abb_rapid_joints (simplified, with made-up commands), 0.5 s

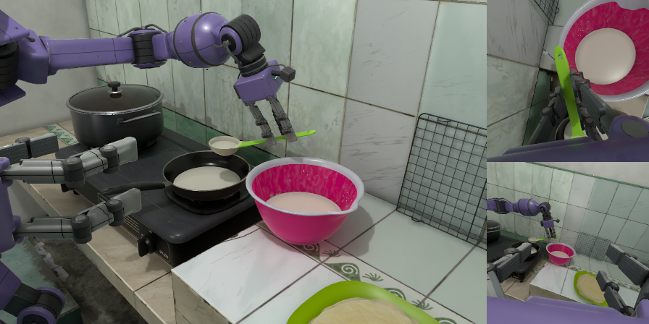R joints 37 51 50 117 -65 76 -31, 521 -306 1116, 56 82 -7, 83 -56 2, 128. L joints 99 68 -48 90 -113 87 22, 753 231 925, 40 4 -92, -31 -93 -18, 21. Torso joints 313. Camera 698 -708 1313, -4 89 -45, 100 4 0
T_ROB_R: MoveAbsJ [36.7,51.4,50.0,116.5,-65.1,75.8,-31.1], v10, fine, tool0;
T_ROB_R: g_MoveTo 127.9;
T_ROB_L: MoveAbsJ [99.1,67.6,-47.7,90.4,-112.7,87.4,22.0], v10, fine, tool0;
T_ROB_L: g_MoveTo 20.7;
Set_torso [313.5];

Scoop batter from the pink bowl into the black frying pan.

T_ROB_L: MoveAbsJ [93.5,75.0,-49.8,104.6,-125.1,89.4,36.8], v150, fine, tool0;
T_ROB_L: g_MoveTo 0.0;
